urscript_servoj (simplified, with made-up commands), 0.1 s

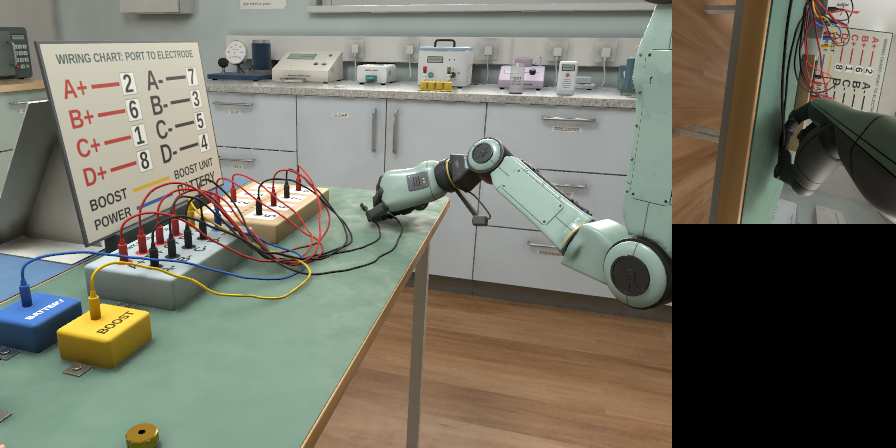R joints 41 -9 121 34 -56 -101, 520 -271 732, 51 -65 -56, 80 59 4, 0, tips 22 45 128, 30 69 131, 8 54 75, -13 51 68. Torso joints 463. Base. Camera 235 881 1084, 31 -90 -30, -94 -33 1
servoj([0.7234, -0.1504, 2.1134, 0.5972, -0.9769, -1.7620])
rq_move(255)
set_thumb([0.022, 0.045, 0.128])
set_index([0.030, 0.069, 0.131])
set_middle([0.008, 0.054, 0.075])
set_ring([-0.013, 0.051, 0.068])
set_torso([0.463])
set_base([0.000, 0.000, 0.0000])

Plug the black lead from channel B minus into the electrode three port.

servoj([0.7223, -0.1494, 2.1513, 0.5775, -1.0178, -1.7409])
set_thumb([0.025, 0.059, 0.119])
set_index([0.028, 0.053, 0.121])
set_middle([0.008, 0.053, 0.076])
set_base([0.000, 0.000, 0.0004])
